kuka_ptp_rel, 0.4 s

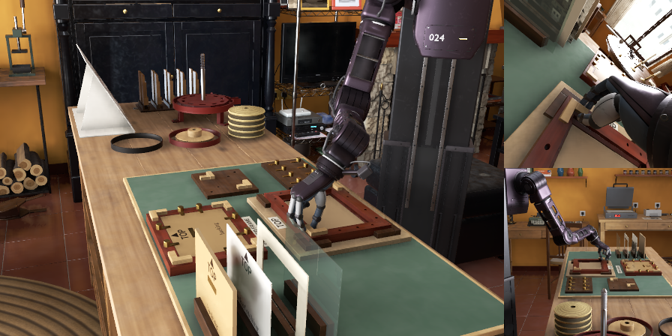R joints 21 12 -10 75 -19 -75 66, 542 -272 57, 5 1 -100, 57 -82 2, 14, tips 12 25 105, 20 51 106, 5 51 105, -8 36 47, -18 35 43. Torso joints 852. Base. Camera 1566 -136 568, -91 -23 -35, -25 97 2

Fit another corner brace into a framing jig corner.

GRIP(23.7)
SET_thumb({thumb_x 0.9, thumb_y -2.1, thumb_z 0.1})
SET_index({index_x 0.0, index_y 4.3, index_z 0.1})
SET_middle({middle_x 0.0, middle_y 3.6, middle_z 0.3})
SET_ring({ring_x 0.1, ring_y -1.9, ring_z 5.0})
SET_little({little_x 0.6, little_y -3.0, little_z 4.6})
